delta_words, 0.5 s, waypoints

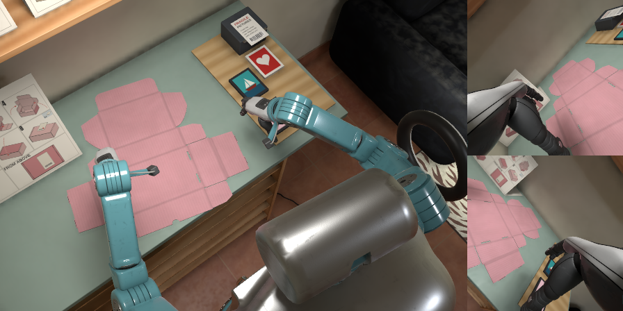R 97 1141 632, 9 100 3, -67 4 74, 96, tips 15 -12 123, 21 106 124, 4 106 125. L -260 1107 463, 2 100 -4, 52 -5 -86, 72, tips 15 12 123, 15 -105 124, 6 -43 75. Base. Camera 2191, 2 90 43, 100 -3 0

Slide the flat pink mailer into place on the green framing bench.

R left 63 down 24 away 33 tipaway 2 ccw 7 tipright 6 L left 113 down 58 away 24 tipnear 2 cw 6 tipright 1 open 1t500500500i500500501m500499500 B500500500
